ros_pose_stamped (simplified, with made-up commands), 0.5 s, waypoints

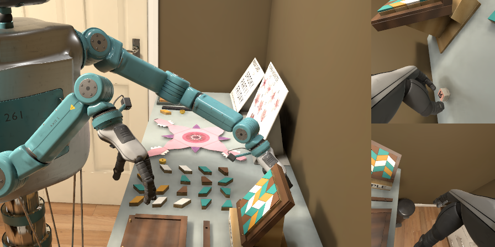R 478 51 257, 0 0 -100, 100 0 0, 96, tips 15 -12 123, 21 106 124, 4 106 125. L 524 612 38, 16 47 -87, -95 32 0, 21, tips 15 -22 124, 15 -71 125, 6 -44 74. Base. Camera 1112 -444 733, -64 66 -38, 71 70 3
right_pose: {position: {x: 0.4778, y: 0.0509, z: 0.2573}, orientation: {x: 0.707, y: 0.707, z: 0.000, w: 0.000}}
right_gripper: {position: 0.0960}
right_thumb: {thumb_x: 0.0150, thumb_y: -0.0120, thumb_z: 0.1231}
right_index: {index_x: 0.0212, index_y: 0.1056, index_z: 0.1242}
right_middle: {middle_x: 0.0041, middle_y: 0.1063, middle_z: 0.1253}
left_pose: {position: {x: 0.5235, y: 0.6115, z: 0.0376}, orientation: {x: -0.563, y: 0.785, z: 0.150, w: 0.210}}
left_gripper: {position: 0.0207}
left_thumb: {thumb_x: 0.0148, thumb_y: -0.0218, thumb_z: 0.1242}
left_index: {index_x: 0.0155, index_y: -0.0714, index_z: 0.1252}
left_middle: {middle_x: 0.0064, middle_y: -0.0437, middle_z: 0.0741}
base: {forward: 0.0000, left: 0.0000, turn_left: 0.000}

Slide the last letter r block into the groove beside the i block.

right_pose: {position: {x: 0.4780, y: 0.0507, z: 0.2569}, orientation: {x: 0.707, y: 0.707, z: 0.000, w: 0.000}}
left_pose: {position: {x: 0.5257, y: 0.6112, z: 0.0177}, orientation: {x: -0.566, y: 0.783, z: 0.151, w: 0.210}}
left_gripper: {position: 0.0110}
left_thumb: {thumb_x: 0.0149, thumb_y: -0.0280, thumb_z: 0.1242}
left_index: {index_x: 0.0148, index_y: -0.0649, index_z: 0.1253}
left_middle: {middle_x: 0.0055, middle_y: -0.0437, middle_z: 0.0741}
